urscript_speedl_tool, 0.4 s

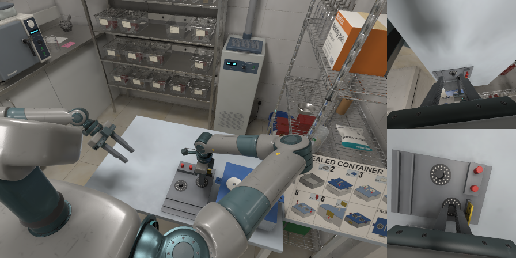R 58 891 608, 0 100 0, 25 0 97, 20. L -281 754 645, 69 70 -18, 25 0 97, 50. Base. Camera 912, 1 68 74, 100 -2 0

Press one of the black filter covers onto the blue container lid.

speedl(in_tool([0.000, 0.000, -0.033, 0.00, 0.00, 0.00]), a=5) # right
rq_move(230) # right
speedl(in_tool([0.000, 0.000, 0.000, 0.00, 0.00, 0.00]), a=5) # left
rq_move(155) # left
set_base([0.000, 0.000, 0.000])
